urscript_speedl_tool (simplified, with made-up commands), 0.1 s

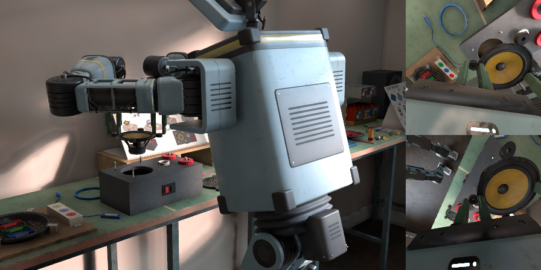R -145 324 1539, 0 100 0, -100 0 5, 21. L -294 326 1546, 0 100 1, 100 0 -6, 21. Base. Camera 576, 0 22 98, 100 0 0

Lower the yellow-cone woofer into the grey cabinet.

right: speedl(in_tool([-0.013, 0.010, 0.111, 0.00, 0.00, 0.00]), a=5)
right: rq_move(254)
left: speedl(in_tool([0.013, -0.009, 0.111, 0.00, 0.00, 0.00]), a=5)
left: rq_move(253)
set_base([0.000, 0.000, 0.00])
